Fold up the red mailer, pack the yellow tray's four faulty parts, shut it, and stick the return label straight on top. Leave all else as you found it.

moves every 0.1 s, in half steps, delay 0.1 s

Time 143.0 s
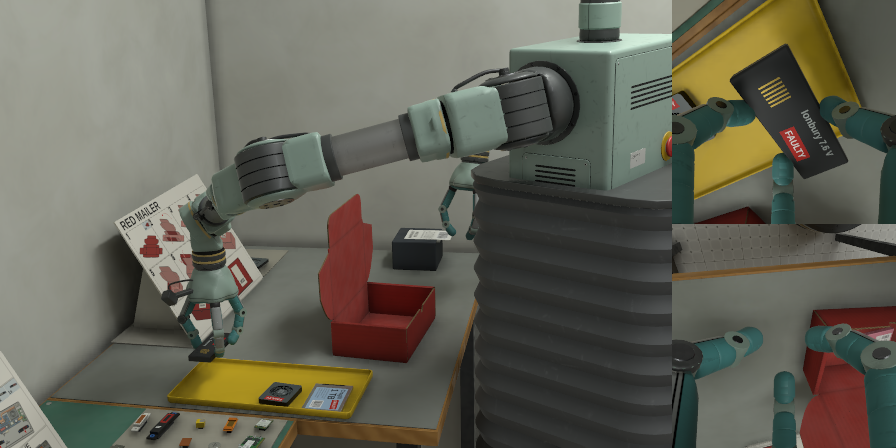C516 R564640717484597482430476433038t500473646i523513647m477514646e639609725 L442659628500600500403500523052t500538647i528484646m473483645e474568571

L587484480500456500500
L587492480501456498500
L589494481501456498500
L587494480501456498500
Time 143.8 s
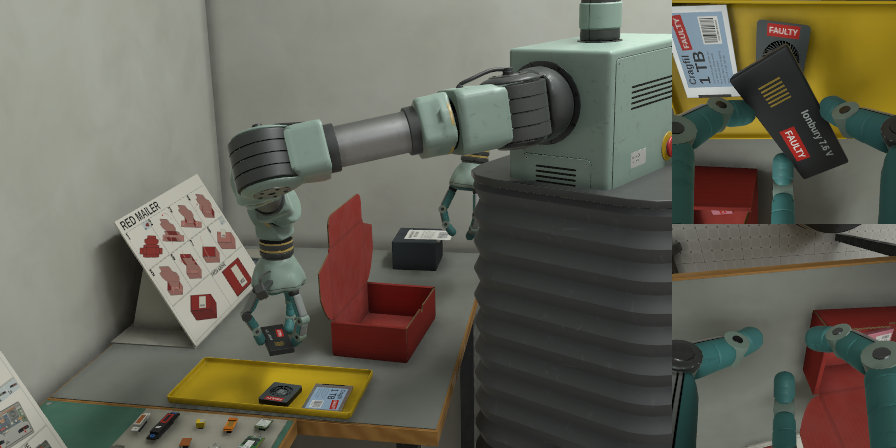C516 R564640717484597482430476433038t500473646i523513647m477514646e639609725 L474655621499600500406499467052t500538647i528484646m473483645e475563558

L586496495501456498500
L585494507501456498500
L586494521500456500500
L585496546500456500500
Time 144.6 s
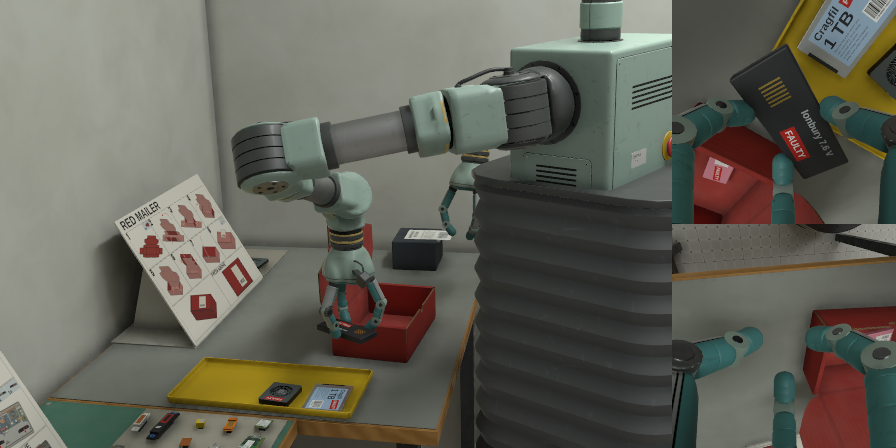C516 R564641717484597482430476433038t500473646i523513647m477514646e639609725 L503655634500600499435500424052t500538647i528484646m473483645e474566581

L545500616501476498500
L542498617501478498500
L542498617502480501500
L541498617502480501500
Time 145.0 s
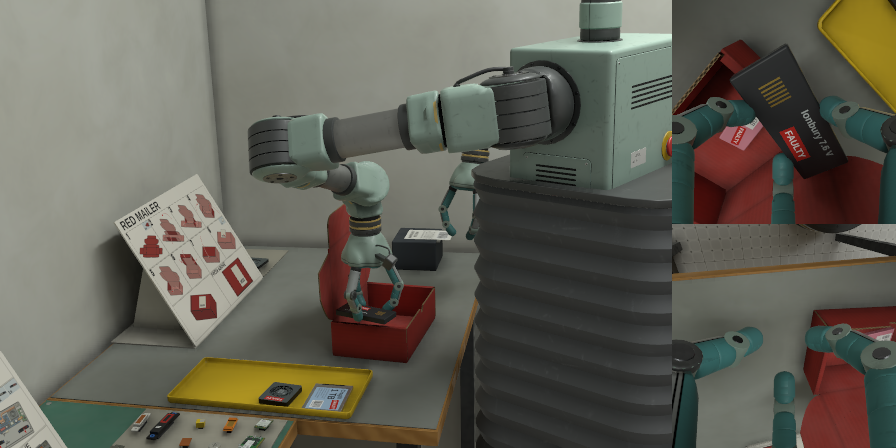C516 R564641717484597482430476433038t500473646i523513647m477514646e639609725 L511656656501600499448500415052t500538647i528484646m473483645e479567604

L541500617502480501500
L541500617500478500500
L540502612500480500500
L533518597502482501500
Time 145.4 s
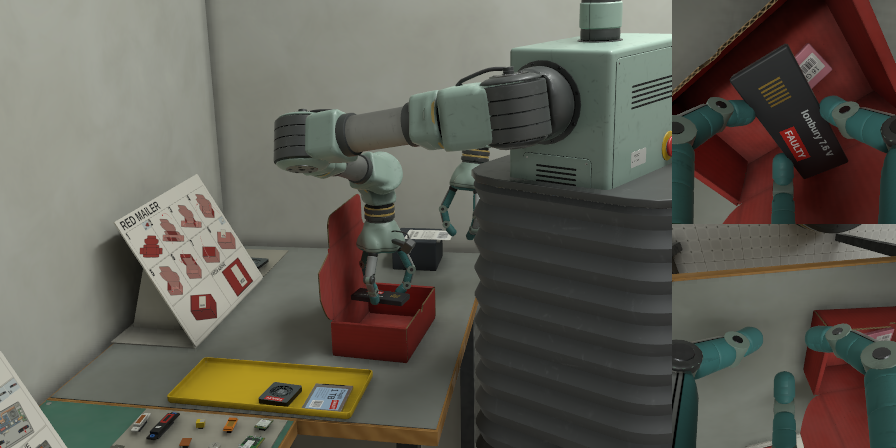C516 R564641717484597482430476433038t500473646i523513647m477514646e639609725 L519656678500600499460499408052t500538647i528484646m473483645e490569624

L526540577502486501500
L515566544
L507582516502496501500
L501576498
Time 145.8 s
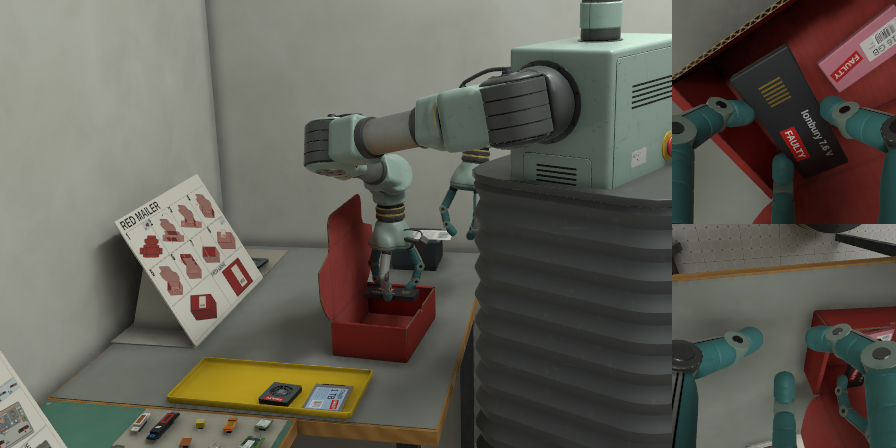C516 R564641718484597482430476433038t500473646i523513647m477514646e639609725 L523665692500600499467499406052t500538647i528484646m473483645e499578633

L500558496
L499538497
L501528496
hold
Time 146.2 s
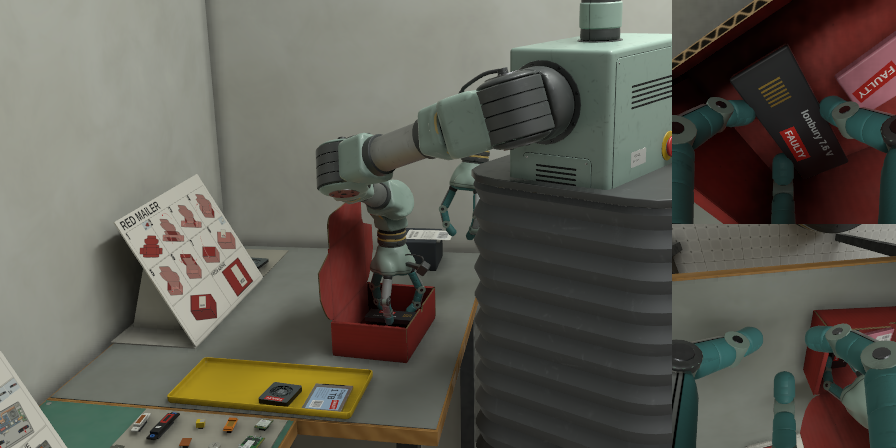C516 R564640717484597482430476433038t500473646i523513647m477514646e639609725 L523676692500600500468500405052t500538647i528484646m473483645e502585633

L501504496
hold
hold
hold
hold
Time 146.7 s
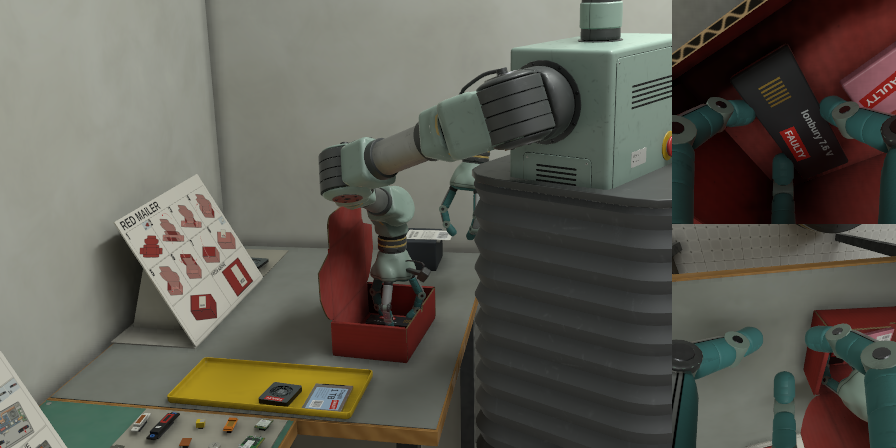C516 R564641717484597482430476433038t500473646i523513647m477514646e639609725 L523678691500600500468500405052t500538647i528484646m473483645e502586633

L498496495
hold
Li497510498m502510498
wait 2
L501498498t500492498i498505499m502505499
Lt500501500i499500500m501500500
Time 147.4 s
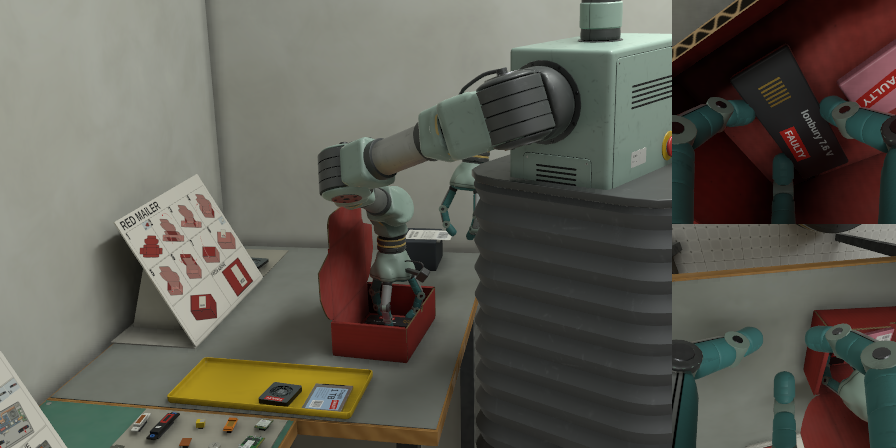C516 R564641717484597482430476433038t500473646i523513647m477514646e639609725 L523678691500600500468500405052t500538647i528484646m472483645e502586632

Lt500501500i501499500m499499500
Lt500502500i503499500m497499500
Lt500503500i504498500m496498500
Lt500506500i509496500m491496500
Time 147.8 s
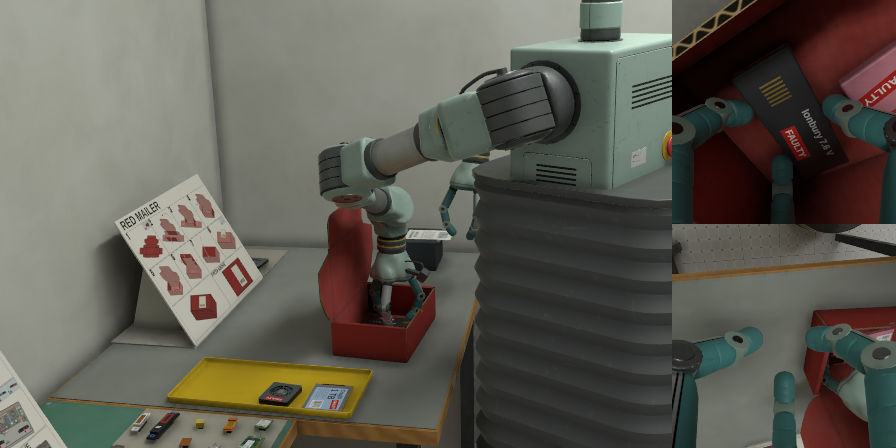C516 R564641717484597482430476433038t500473646i523513647m477514646e639609725 L523678691500600500468500405057t500541647i529482646m471482646e502586632

Lm492496501
Lt500501500i506497501
hold
hold
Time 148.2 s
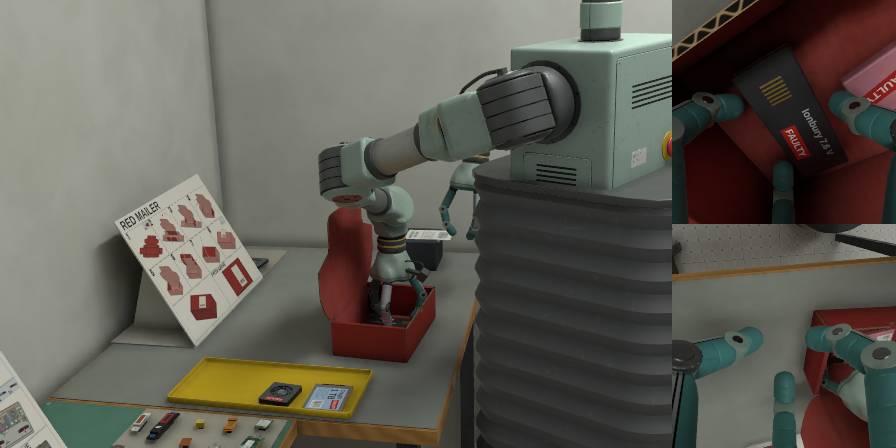C516 R564641717484597482430476433038t500473646i523513647m477514646e639609725 L523678691500600500468500405072t500545647i538478647m463478646e502586632

Lm499500500
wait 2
L500474496
L500446496
L499414497
L499398491500502500500
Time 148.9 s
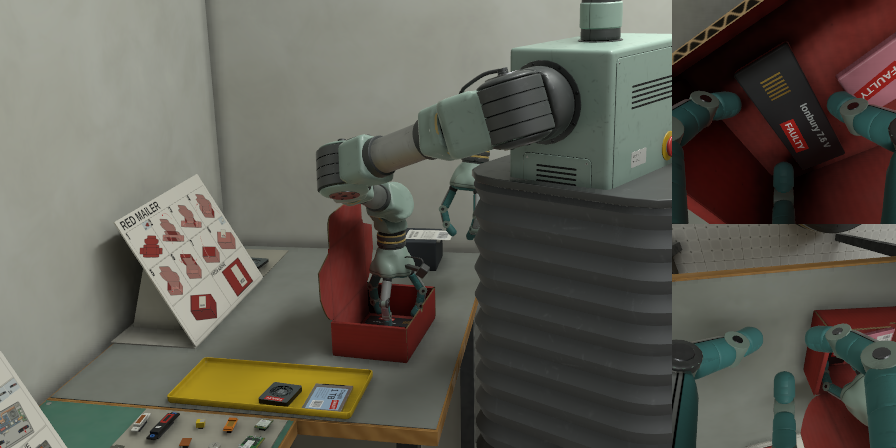C516 R564641717484597482430476433038t500473646i523513647m477514646e639609725 L523672691500600500468500405072t500545647i538478647m462478646e499580632

L491406467503512499500
L480430434504524500500
L472462407507534498500
L466482395509540499500
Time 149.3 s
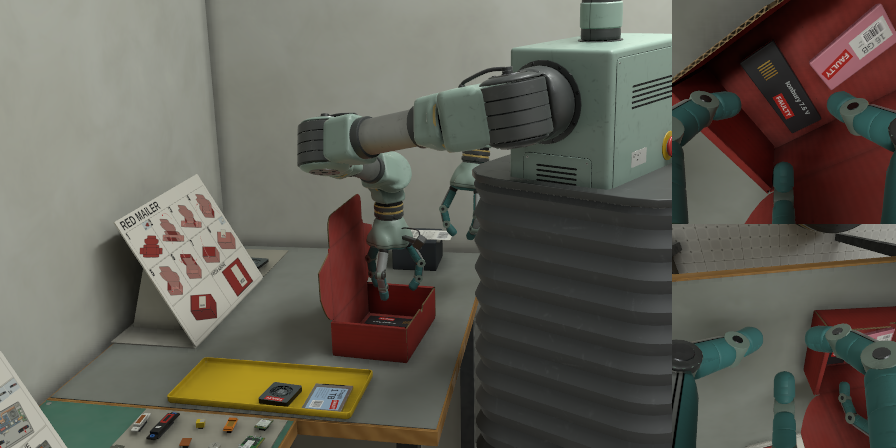C516 R564641718484597482430476433038t500473646i523513647m477514646e639609725 L521657684500600502458502409072t500544647i538478647m462478646e489570623

L465492390509542499500
L465496390508544501500
L465496390506544500500
L464496389509542499500
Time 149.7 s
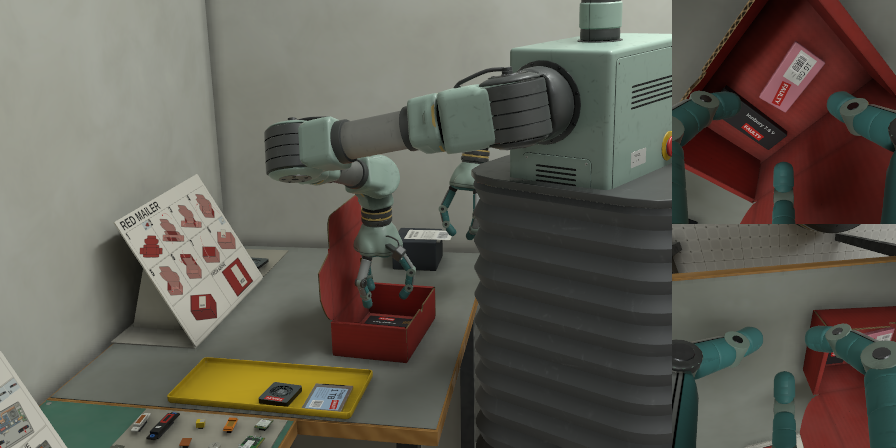C516 R564640717484597482430476433038t500473646i523513647m477514646e639609725 L514656665501600508435507424072t500544647i538478647m462478646e479570601

L459496390511542500500
L452498391513540501500
L441502393514540501500
L433504397517538500500
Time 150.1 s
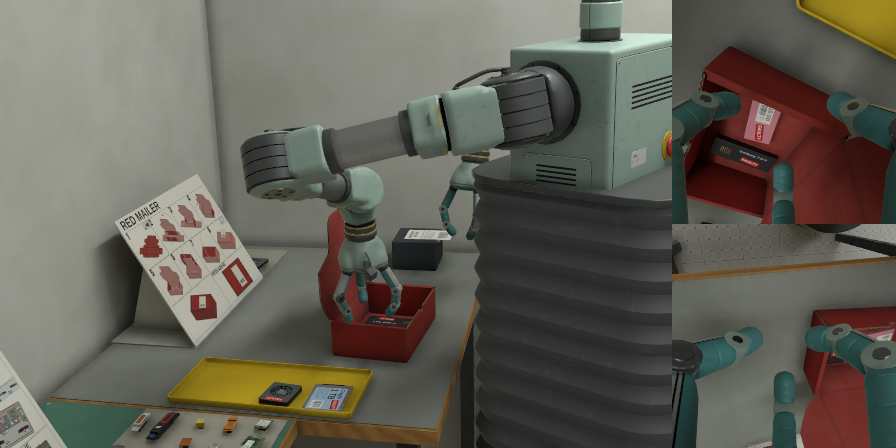C516 R564641717484597482430476433038t500473646i523513647m477514646e639609725 L506656645504599514418512444072t500544647i538478647m462478646e475570574

L422508403520536499500
L415510409522532500500
L408512417523528501500e525480385
L406514423526526499500
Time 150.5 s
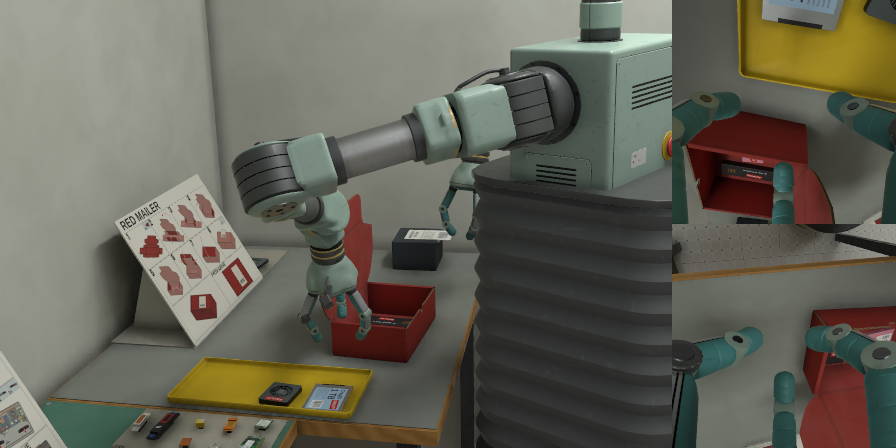C516 R564640717484597482430476433038t500473646i523513647m477514646e639609725 L491658627509596525408518465072t500544647i538478647m462478646e478568548

L403512428526526499500
L406512433525524501500e528510438
L419510443523520502500
L436508454519516501500
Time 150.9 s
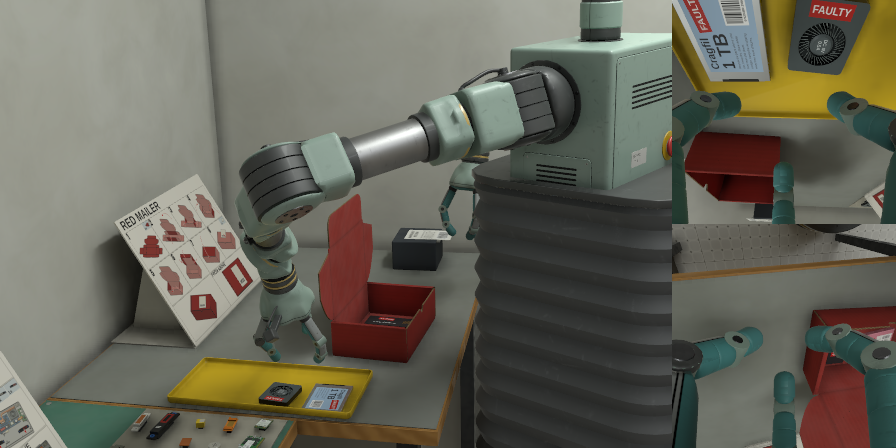C516 R564640717484597482430476433038t500473646i523513647m477514646e639609725 L474660615515591539404523483072t500544647i538478647m462478646e484568535

L461504472
L485500488506506502500
hold
hold
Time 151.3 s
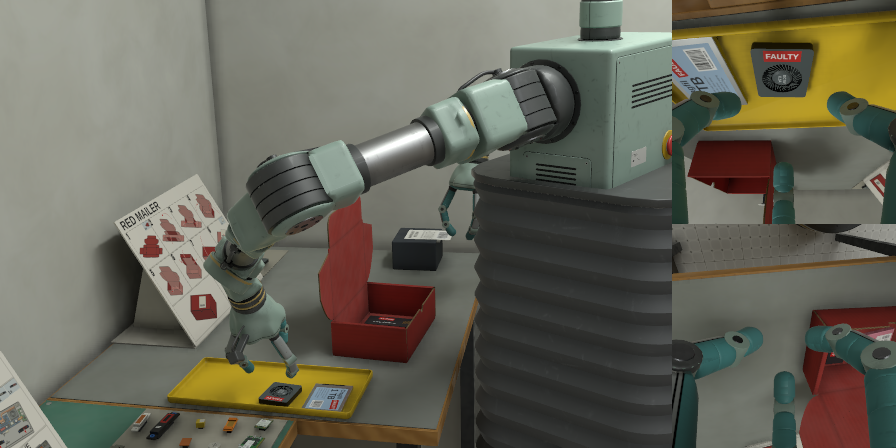C516 R564640717484597482430476433038t500473646i523513647m477514646e639609725 L466662610517588544403524490072t500544647i538478647m462478646e485569533

hold
hold
hold
L504496501
L506496502
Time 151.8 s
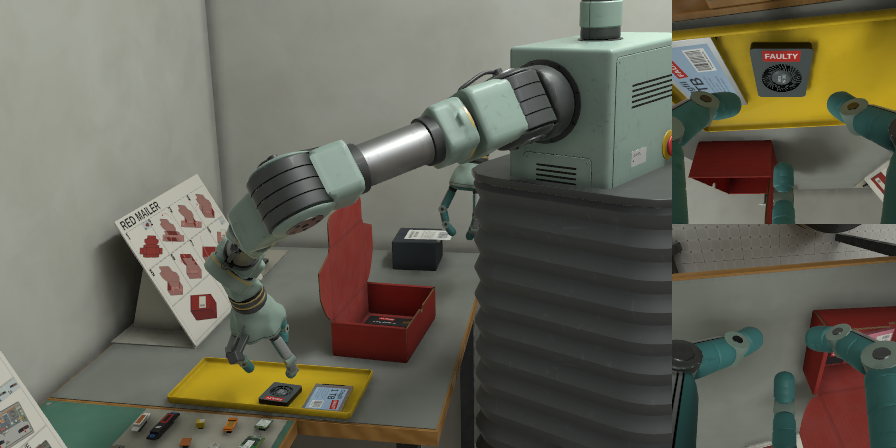C516 R564640717484597482430476433038t500473646i523513647m477514646e639609725 L467661610517588544403523490072t500544647i538478647m462478646e485569533

hold
L506498502
hold
hold
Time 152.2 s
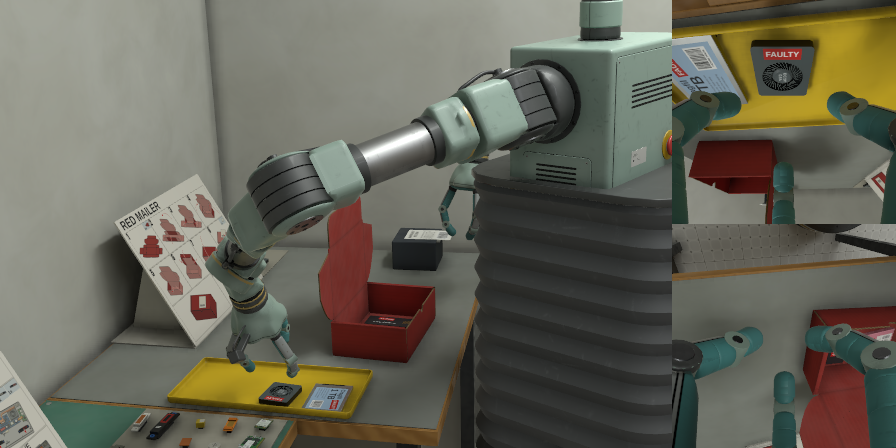C516 R564640717484597482430476433038t500473646i523513647m477514646e639609725 L467662610517588544403523490072t500544647i538478647m462478646e485569533

hold
L507516509t500501500i502499500m498499500
L512536520
L514550525
L511550521
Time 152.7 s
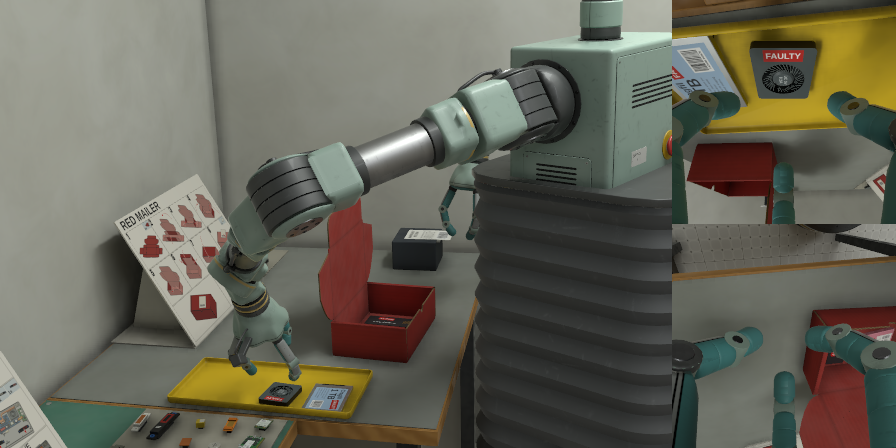C516 R564640717484597482430476433038t500473646i523513647m477514646e639609725 L468666612517588544403523490075t500545647i539477647m461477646e484572537

L509542514
L506532507
L504518501
L503506499500500500500
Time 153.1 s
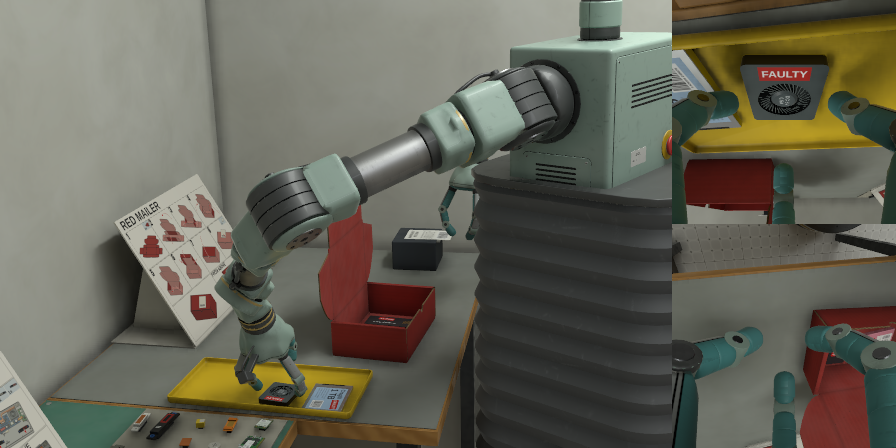C516 R564640717484597482430476433038t500473646i523513647m477514646e639609725 L469674615517588544403523490075t500545647i540477647m461477646e484577540

hold
hold
hold
Lt500491500i493504500m507504500
Lt500488500i490506500m510506500
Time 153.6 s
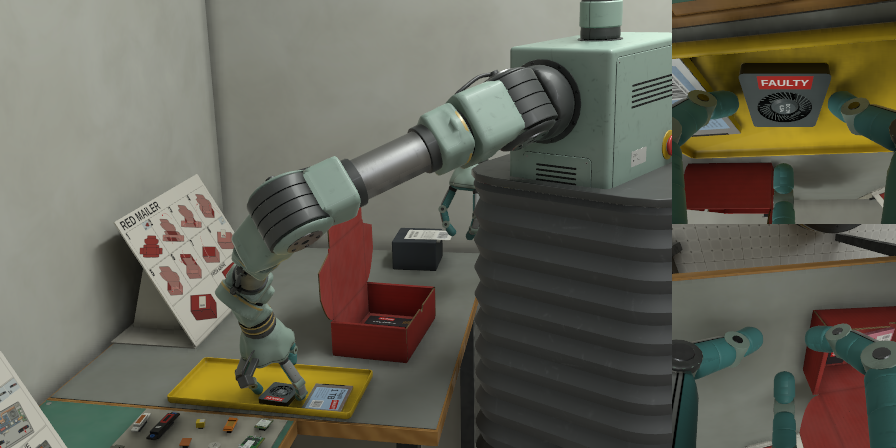C516 R564640717484597482430476433038t500473646i523513647m477514646e639609725 L469675615517588544403524490073t500544647i539477647m461477647e484577540

Lt500487500i490506500m510506500
Lt500494500i494504500m505503500
Lt500502500i502500500m504503500
Lt500496499i497503499m503502499
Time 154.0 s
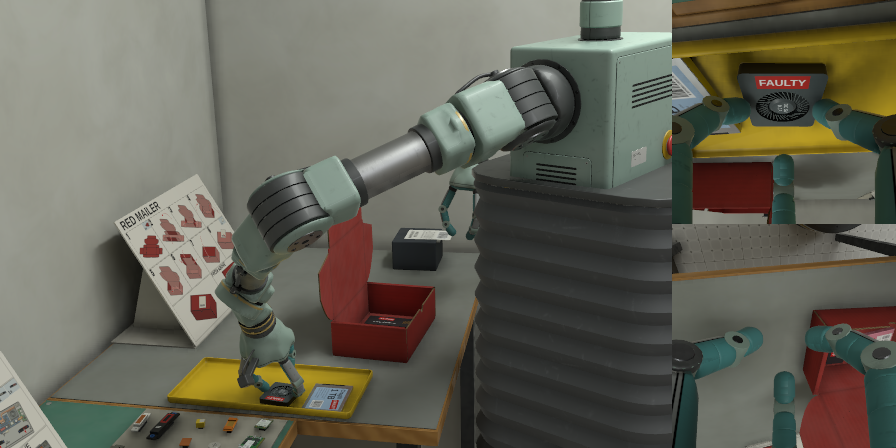C516 R564640717484597482430476433038t500473646i523513647m477514646e639609725 L469674615517588544403523490053t500534647i531481647m471483647e484577540

Lt500491497i490507497m509505497
Lt500485495i484510494m514508494
Lt500485495i482512493m514508494
Lm509505497
Lt500487496i486515494
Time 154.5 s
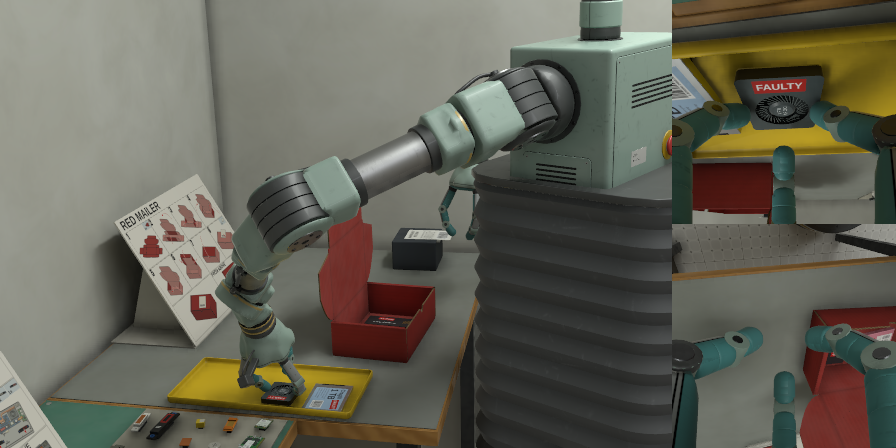C516 R564640717484597482430476433038t500473646i523513647m477514646e639609725 L469675615517588544403523490039t500530646i526477646m485491641e484577540

Lm500500501
Lt500489496i491515495m498499501
Lt500491497i494513496m495497502
L502492501t500494498i497511498m492496503
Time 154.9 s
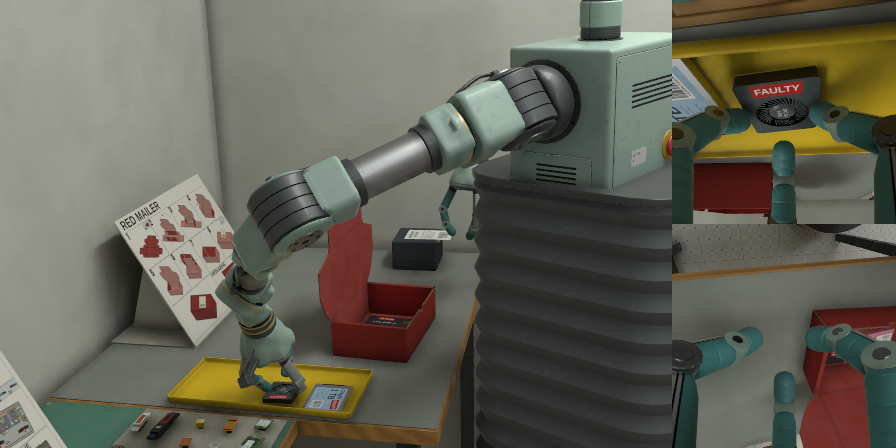C516 R564640717484597482430476433038t500473646i523513647m477514646e639609725 L469674615517588544403523490037t500530646i524477646m486492641e484577540

L502482501t500495499i498510499m493496503
L502466501t500493498i495511498m498499501
L503452499t500489496i490513495m504502498
L506434502500498500500t500488496i488513495m506503497e495460485
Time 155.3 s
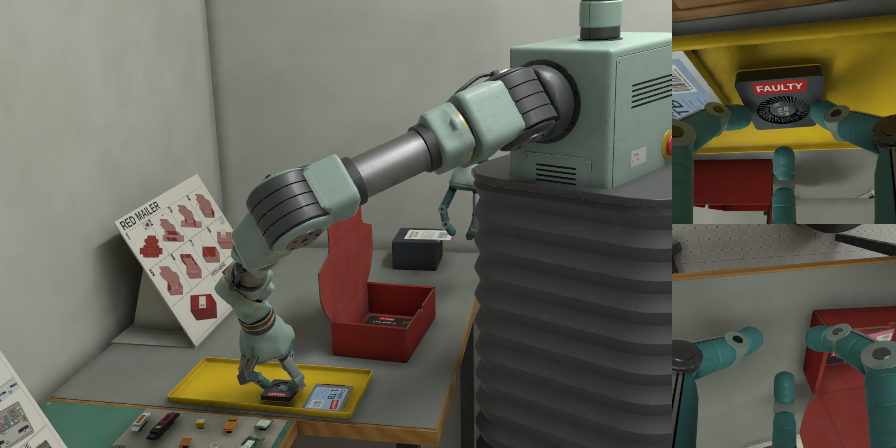C516 R564640717484597482430476433038t500473646i523513647m477514646e639609725 L469671615517588544403524490043t500531646i526479646m480488644e484574538

L511414504500492500500
L524410511500482500500i489513495m502501499
L538428517500472500500t500489497i491513496m499500501
L551456522500462500500
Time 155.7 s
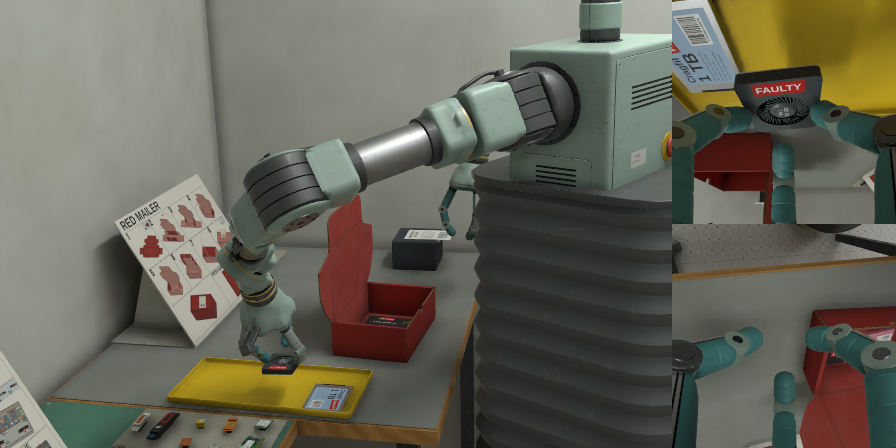C516 R564640717484597482430476433038t500473646i523513647m477514646e639609725 L471657616513588545404523483039t500531646i525478646m485491641e484566533

L556476526500458500500t500491497i493512496m498499501
L557486529501456498500t500492497i495511497m497498501
L557492529501456498500t500493498i496510498m496497502
L557494531501456498500t500494498i497510498m496497502
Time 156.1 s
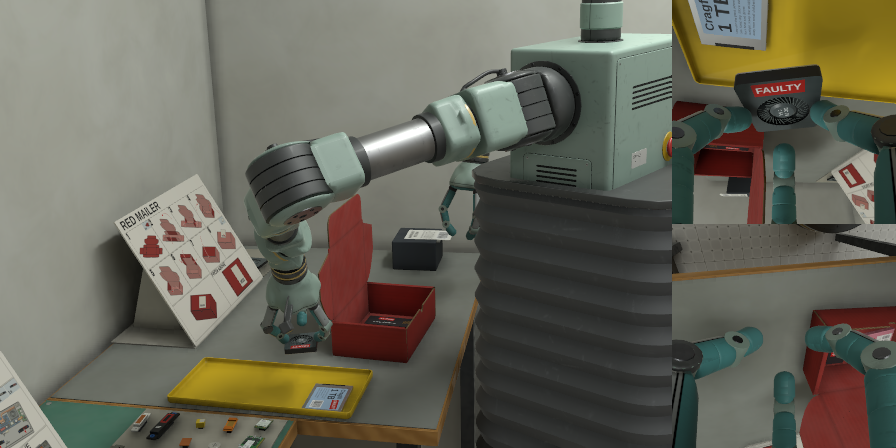C516 R564640717484597482430476433038t500473646i523513647m477514646e639609725 L481653621502588547412523459041t500531646i525478646m482490643e485566532

L556494532500456500500t500492497i495510497m499499500
L556494539500456500500t500491497i493511496m501501499
L557494546500454500500t500489497i490512496m504503498
L559496557500454500500t500487496i487514495m506504498
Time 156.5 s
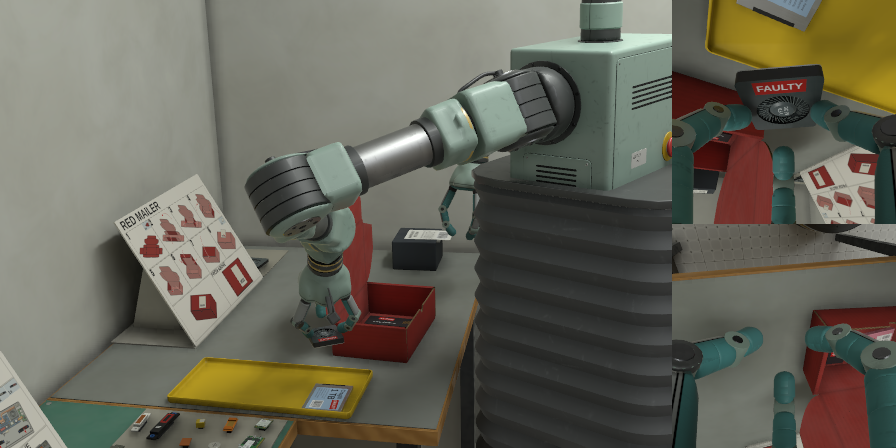C516 R564640717484597482430476433038t500473646i523513647m477514646e639609725 L491652627489589545426523437042t500531646i526479646m480489643e483573539

L562496567500454500500t500486496i487514494m506503498
L561498581502458501500t500487496m503502499
L557496597502460501500t500490497i492513496m498499501
L555498607500466500500t500493497i496511497m494497502e504556662
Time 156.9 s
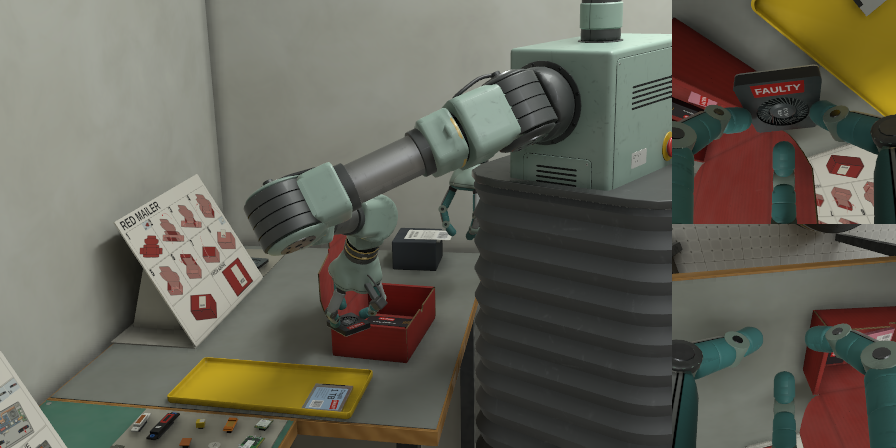C516 R564640717484597482430476433038t500473646i523513647m477514646e639609725 L501652640477588541446524419037t500531647i524477646m486492642e481586561

L548498613500470500500t500495498i498510498m492495503
L543500615500474500500t500496499i500508499m492495503
L541500617500476500500t500494498i497509498m496498501
L541500615500478500500t500490497i491511496m504502498
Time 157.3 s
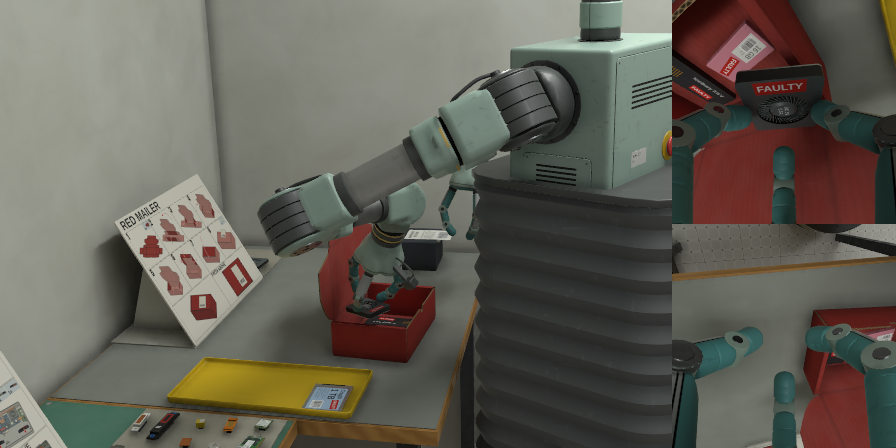C516 R564641717484597482430476433038t500473646i523513647m477514646e639609725 L510652662470588536463524410045t500532647i527479646m478487645e485594590

L541498615500480500500t500486495i486513494m510506495
L539506610500480500500m509505496
L535518604502482501500t500486495
L528540577502486501500m501501500
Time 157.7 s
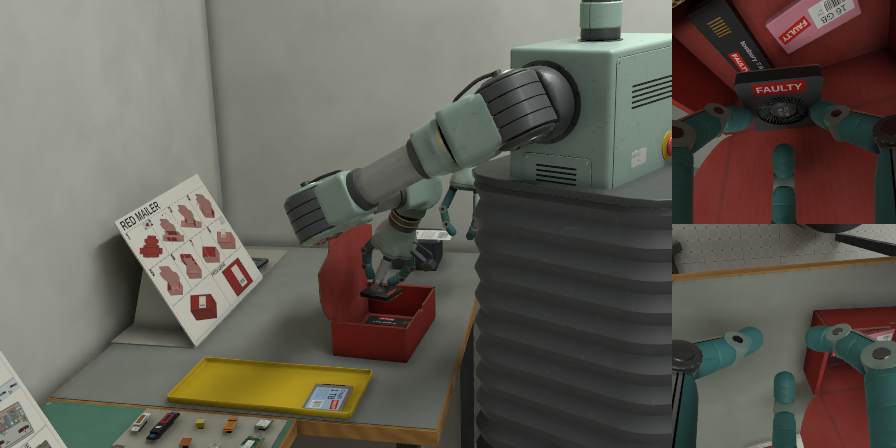C516 R564641717484597482430476433038t500473646i523513647m477514646e639609725 L517654683465589531475523406038t500531646i524478646m486492641e495597613

L516564541502492501500t500488496i490514495m499499501
L505574510t500489497i492514496m497498502
L500566496t500490497i494513496m496498502
L500546496t500491498i495512497m496498502e511516498
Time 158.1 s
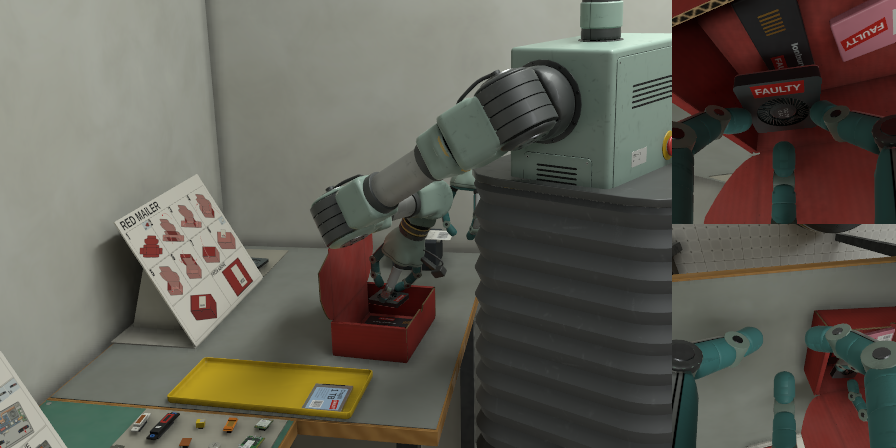C516 R564641717484597482430476433038t500473646i523513647m477514646e639609725 L519665691463588529480523405038t500531646i524477646m485491642e502604616

L501532496t500492498i496511498m496498502
L501520498m497498501
Lt500493498i496510498m497498501
Li497509498
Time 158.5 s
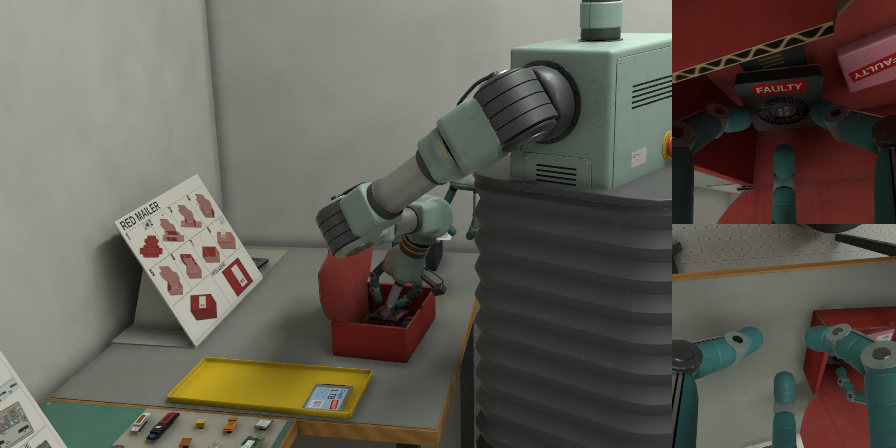C516 R564641717484597482430476433038t500473646i523513647m477514646e639609725 L519672691464588530480524405042t500531647i526478646m480489644e503605616

Lt500494498m498499501
Lt500493498i495509498m499500500
Lt500491497i492510497m502501499
Lt500490497i491511496m504502498
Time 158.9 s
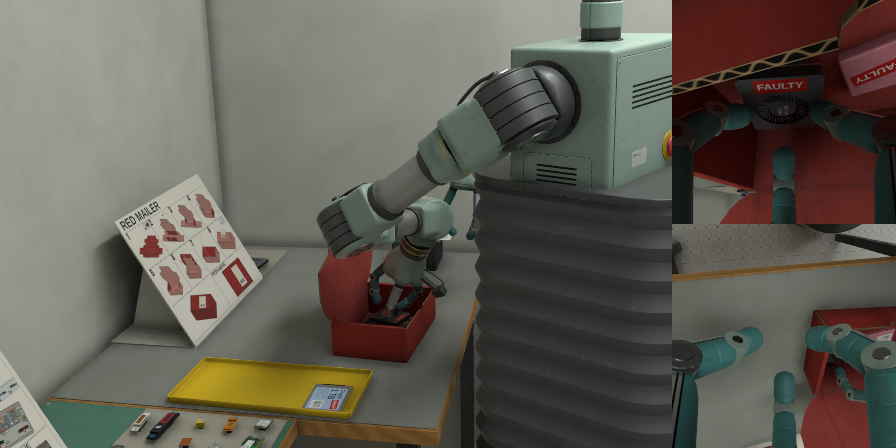C516 R564641717484597482430476433038t500473646i523513647m477514646e639609725 L519672691464588530480524405043t500531647i527479647m479488644e503605616

hold
L498498495i490511496
Li491511496
Lt500491497i492511496m499500500
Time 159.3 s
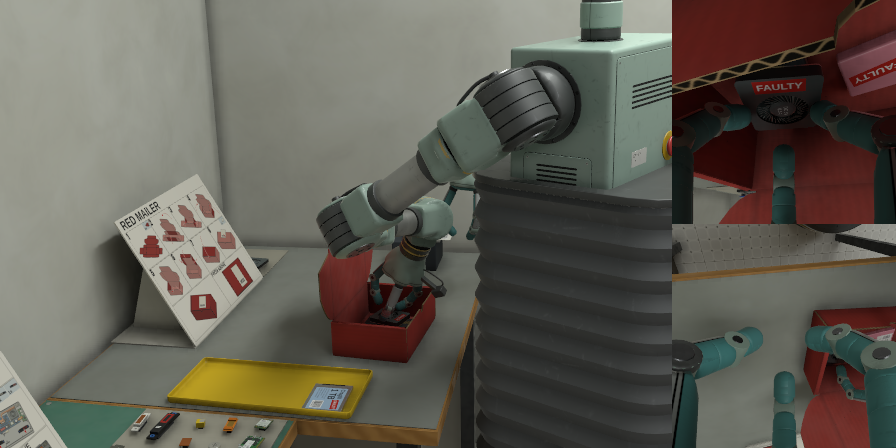C516 R564641717484597482430476433038t500473646i523513647m477514646e639609725 L519672691463588530480524405041t500531647i526478646m482490643e503605616

L499496497t500492497i493511497m498499501
Li494510497
Lt500493498m498499501
Lt500509500i506497500m492496502
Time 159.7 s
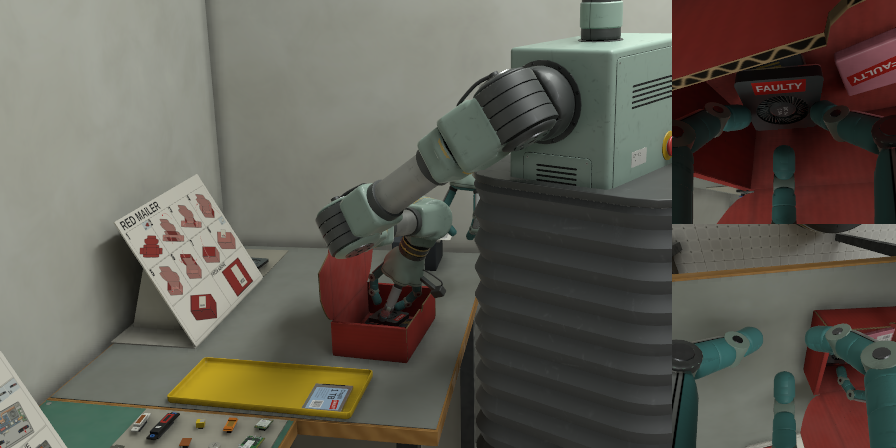C516 R564641717484597482430476433038t500473646i523513647m477514646e639609725 L519672691464588530480524405042t500531646i526478646m481489643e502605616

Lm492495502
Lt500510500i506495500m492495502
Lt500508500i507496500m492495502
Lt500504500i506500500m492496501
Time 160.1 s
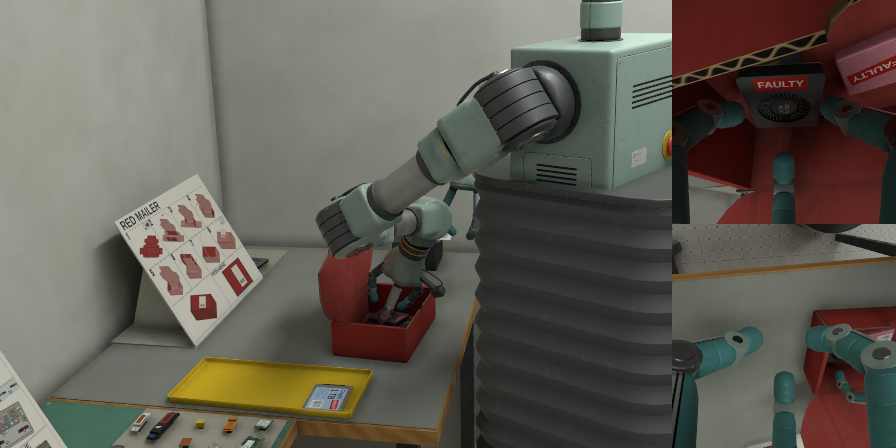C516 R564641717484597482430476433038t500473646i523513647m477514646e639609725 L519672691464588530480524405061t500542646i532475646m471484646e502605616

Li504502500m493496500
Li502503500m494496500
Li501502500
hold
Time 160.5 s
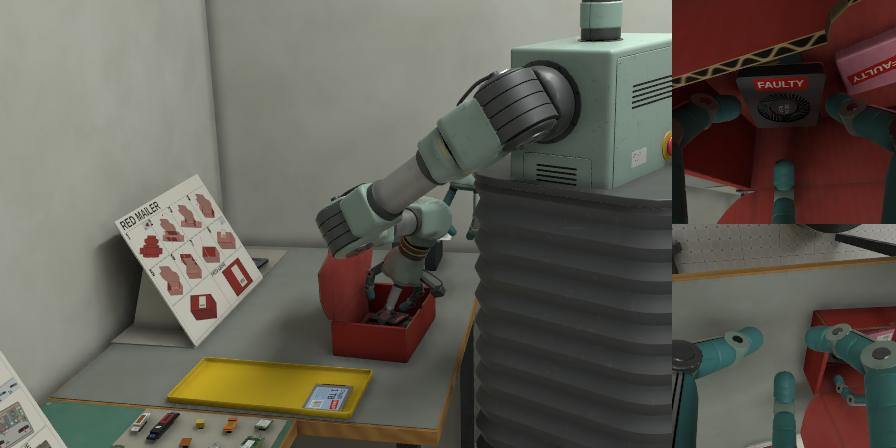C516 R564641717484597482430476433038t500473646i523513647m477514646e639609725 L519672691464588530480524405070t500543646i537478646m463479646e502605616

hold
L501476496
L501450496i500501500
L498418495
L495402485498500499500
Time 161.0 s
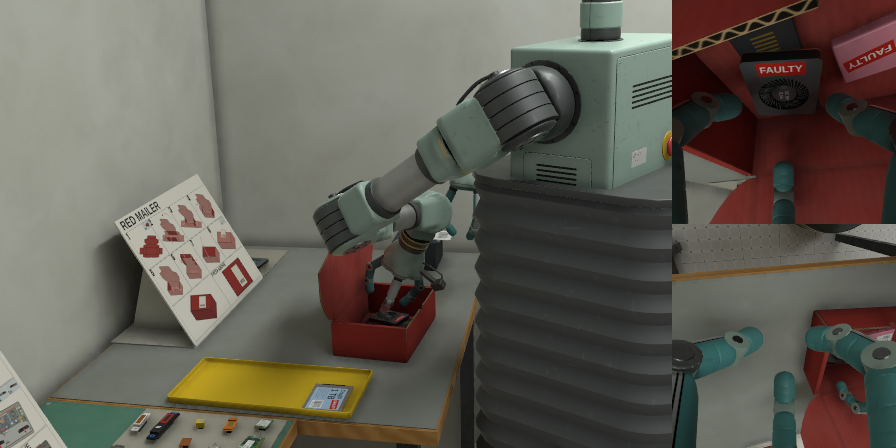C516 R564641717484597482430476433038t500473646i523513647m477514646e639609725 L519664691464588530480524405070t500543646i537478646m463478646e500602616

L486414454494500498500
L475440420491500496500
L465464396488498498500
L462476387488498498500
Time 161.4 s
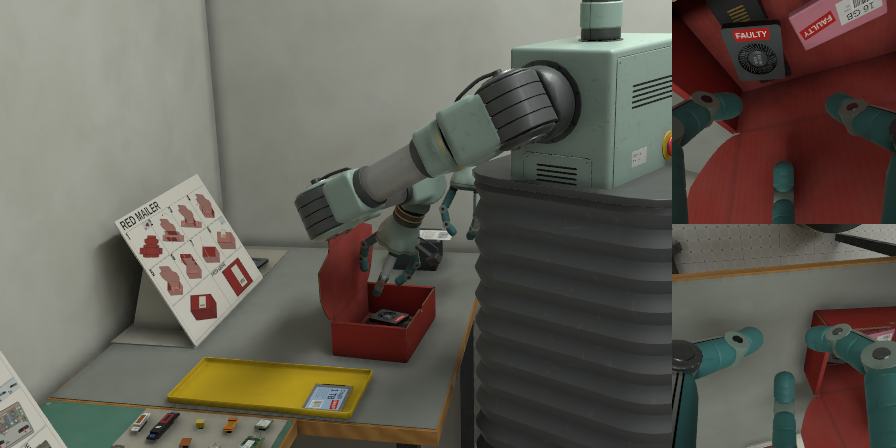C516 R564641717484597482430476433038t500473646i523513647m477514646e639609725 L515652679465590526480520404070t500543646i537478646m463478646e491595609

L461480384488498498500
L463482385489500496500
L463482385489500496500
L463482385487500495500
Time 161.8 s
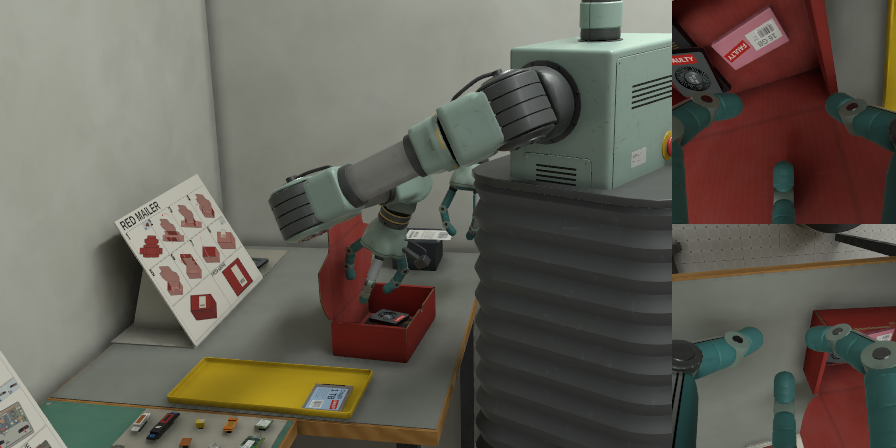C516 R564641717484597482430476433038t500473646i523513647m477514646e639609725 L508649657467592519481514403070t500543646i537478646m463478646e483590592

L462482387486500497500
L462484387484498496500
L462492387479498494500
L459500390475498492500
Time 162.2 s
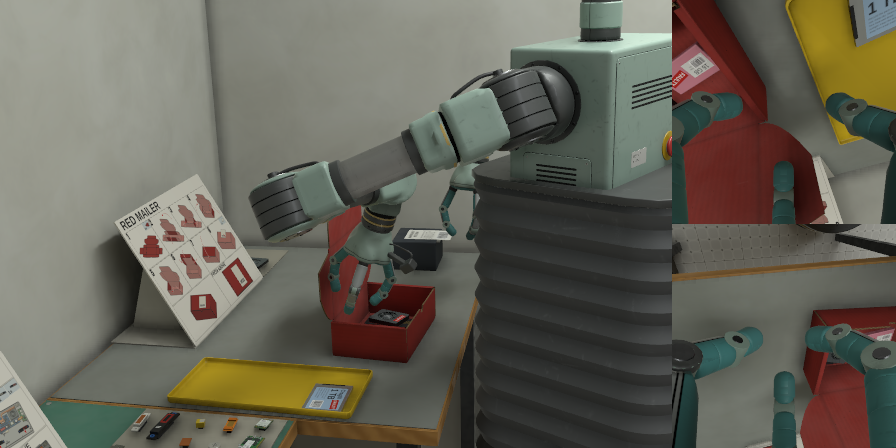C516 R564640717484597482430476433038t500473646i523513647m477514646e639609725 L501646636470595510482504402070t500543646i537478646m463478646e479583573

L459512401468498490500
L460522414462498487500
L466532433460498487500
L468538449460500487500
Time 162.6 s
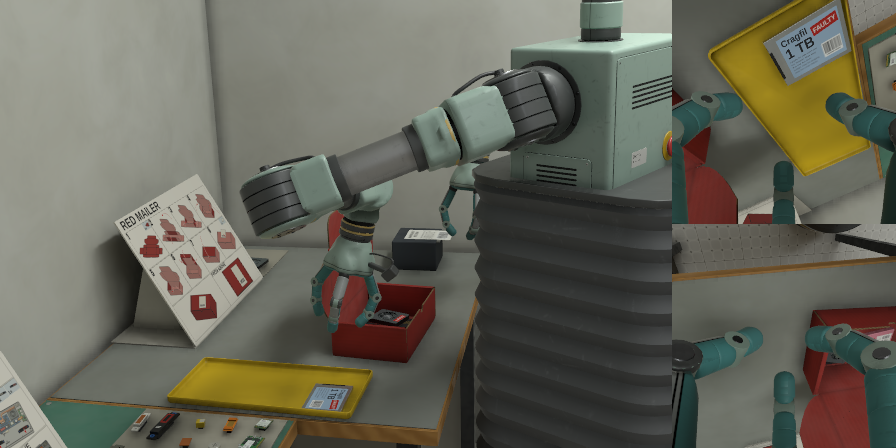C516 R564640717484597482430476433038t500473646i523513647m477514646e639609725 L493650619477597488482484403070t500543646i537478646m463478646e478579564

L473542459460500487500
L475542465460498487500
L476540467460498487500
L479536471464498488500
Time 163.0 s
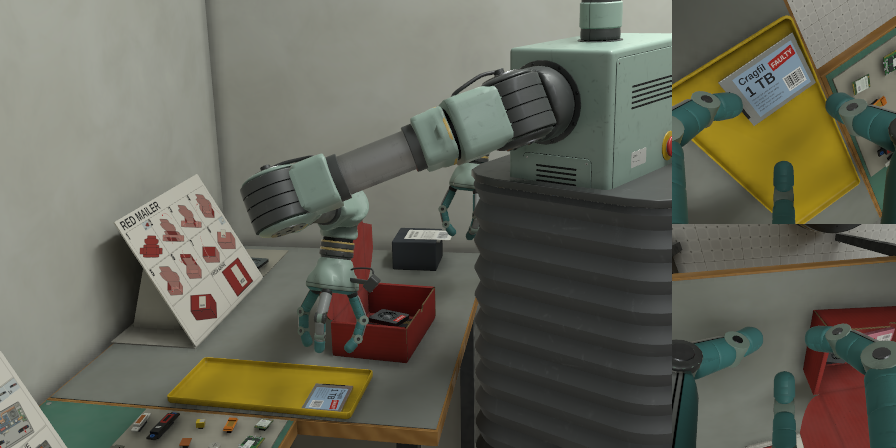C516 R564640717484597482430476433038t500473646i523513647m477514646e639609725 L488659611486592464480462410070t500543646i537478646m463478646e478581569

L486522480477500493500
hold
L501500496
hold
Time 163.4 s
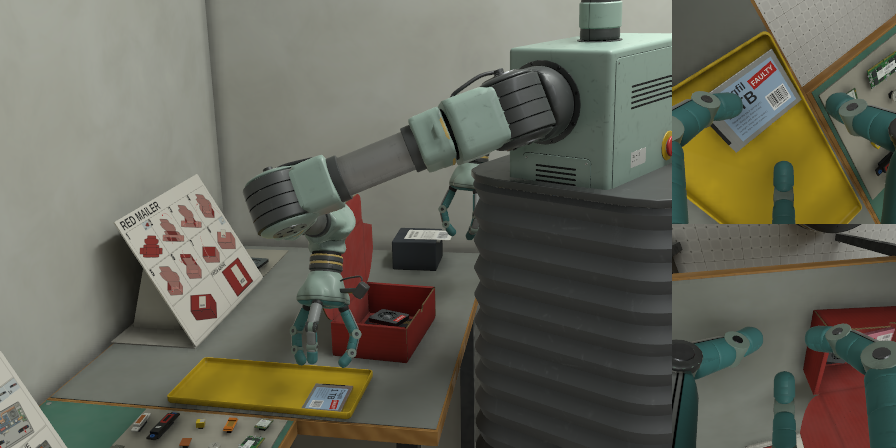C516 R564640717484597482430476433038t500473646i523513647m477514646e639609725 L487662609489588454479453414070t500543646i537478646m463478646e478582572

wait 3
L502498501
hold
hold
L503498499
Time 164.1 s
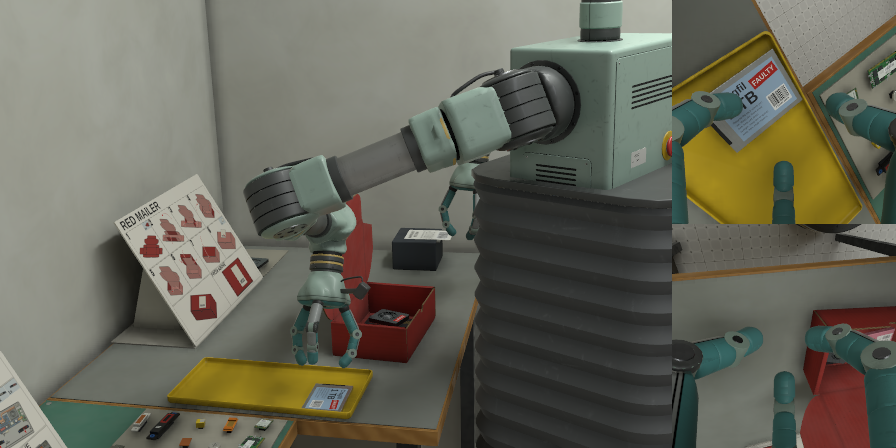C516 R564640717484597482430476433038t500473646i523513647m477514646e639609725 L487662609489588455479453414070t500543646i537478646m463478646e478582572

hold
hold
Lt500509500i508496500m492496500
Lt500510500i509495500m490495500
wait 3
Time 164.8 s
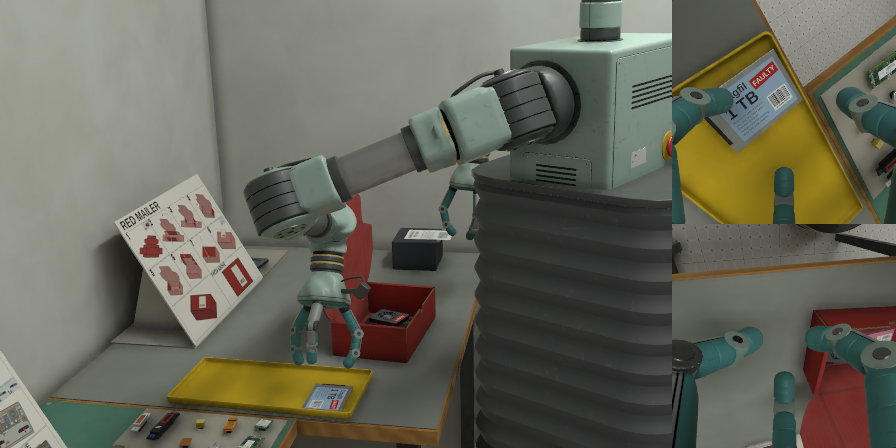C516 R564640717484597482430476433038t500473646i523513647m477514646e639609725 L487662609489588455479453414089t500553646i545474646m454474646e478582572

hold
L502506494
L503520486
L505536476
L505546470
